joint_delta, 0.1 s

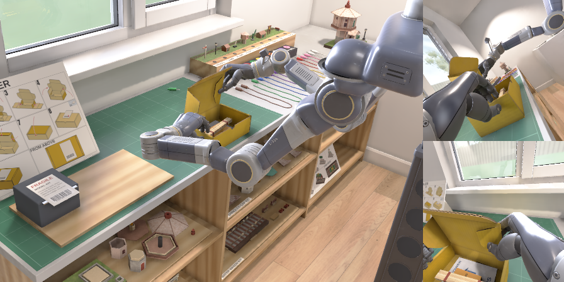R joints 14 33 -7 72 55 -59 -6, 647 -120 895, 16 72 -68, 97 2 24, 2, tips 15 39 123, 21 57 125, 4 56 124, -13 55 122, -27 55 109. L joints 13 42 -7 35 88 -93 -104, 560 66 826, 5 -73 -68, -4 68 -74, 12, tips 15 -33 124, 21 -62 126, 4 -58 124, -13 -63 121, -28 -65 109. Torso joints 547. Base. Camera -250 1116 1572, 51 -70 -50, -78 -62 6

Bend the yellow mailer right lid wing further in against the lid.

R501498500501501499499498t501507498i499492497m500498499r500499499l500500500 L498499499497498501499503t500501500m501496502r500500500l500500500 B500500500
